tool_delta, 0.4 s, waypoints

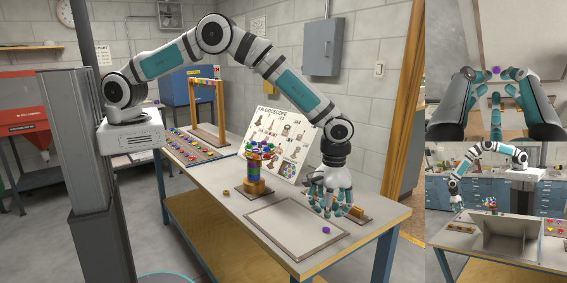R 317 453 650, -1 100 1, 47 0 88, 35, tips 0 -26 147, 25 -8 146, 15 21 147, -15 21 146, -24 -8 146. Base. Camera 535, -2 32 95, 100 6 0

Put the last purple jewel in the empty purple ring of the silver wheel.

R499500511500499500500t500500500i500500500m500500500r500500500l500500500 B500499500
